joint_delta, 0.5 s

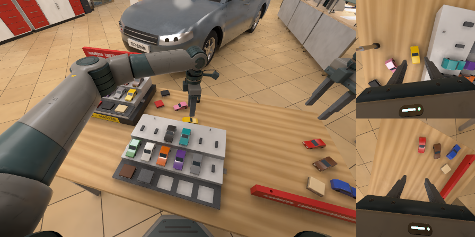R joints 93 76 -77 105 95 -105 119, 504 -518 232, 0 1 -100, -100 -1 0, 64. L joints 88 5 -90 78 88 -89 -15, 635 -68 106, 0 0 -100, -100 -5 0, 60. Torso joints 672. Base. Head 0 48. Camera 135 -3 595, 67 0 -75, 0 -100 0

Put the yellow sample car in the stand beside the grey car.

R500500500499500500500500 L482497490495484513482500 B500500500 E499500
